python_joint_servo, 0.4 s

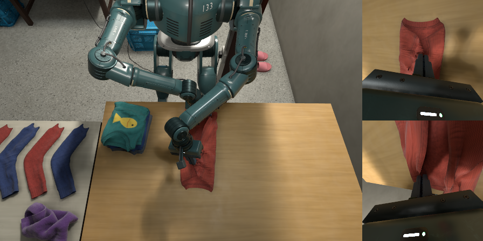R joints 94 14 -111 103 -88 42 -91, 382 92 30, -1 47 -88, -3 -88 -47, 3. L joints 91 -7 -106 46 -100 84 -141, 603 16 55, 24 29 -93, -22 -91 -35, 2. Torso joints 330. Base. Camera 817 -42 859, -43 2 -90, 0 100 2
right.servo_j([1.639, 0.244, -1.937, 1.793, -1.542, 0.728, -1.595])
right.gripper.move(0.003)
left.servo_j([1.580, -0.115, -1.848, 0.809, -1.748, 1.474, -2.453])
left.gripper.move(0.002)
torso.move(0.330)
base.move(0.000, 0.000, 0.000)

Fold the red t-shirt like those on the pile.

right.servo_j([1.643, 0.253, -1.935, 1.802, -1.539, 0.731, -1.598])
left.servo_j([1.639, 0.029, -1.781, 0.966, -1.690, 1.515, -2.218])
left.gripper.move(0.003)
